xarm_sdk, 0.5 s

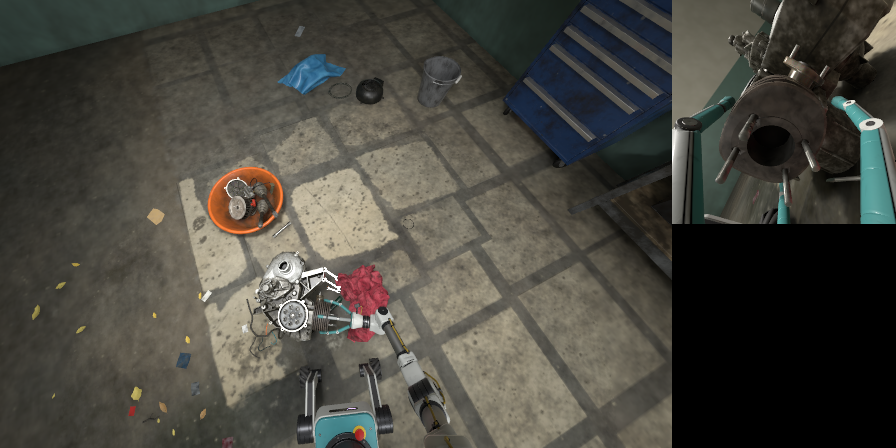R 494 63 203, 21 97 -8, -2 -8 -100, 164, tips 0 -89 200, 76 44 202, -76 44 202. Base. Head -6 69. Camera 518 -10 1431, 36 -3 -93, -10 -100 0
arm.set_servo_cartesian([494.3, 63.3, 202.7, -94.7, 0.0, -12.4])
arm.set_gripper_position(797)
arm.move_thumb(0.0, -88.9, 200.2)
arm.move_index(76.4, 43.9, 201.7)
arm.move_middle(-76.4, 43.9, 201.7)
base.move(0.0, 0.0, 0.0)
head.move(-5.5, 68.8)

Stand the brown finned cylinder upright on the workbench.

arm.set_servo_cartesian([497.7, 80.6, 202.5, -95.0, 0.0, -12.4])
arm.set_gripper_position(828)
arm.move_thumb(0.0, -92.2, 199.2)
arm.move_index(79.0, 45.7, 199.4)
arm.move_middle(-79.1, 45.7, 199.4)
